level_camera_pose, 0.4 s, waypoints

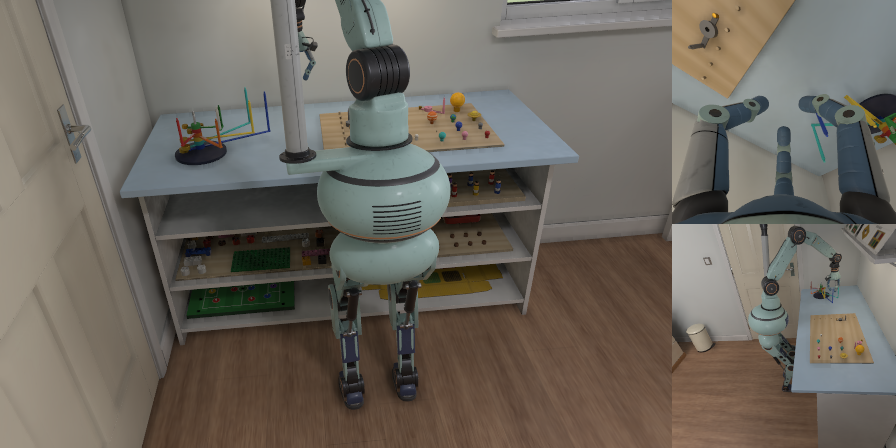R -155 547 1748, -2 100 1, -96 -1 -27, 41, tips 0 -28 147, 24 14 147, -25 14 147. Base. Camera 1536, -3 54 84, 100 5 0
R461637687498600501404499473041t500500500i500500500m500500500 B500500500

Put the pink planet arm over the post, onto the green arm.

R497642700499600501401499485040t500501500
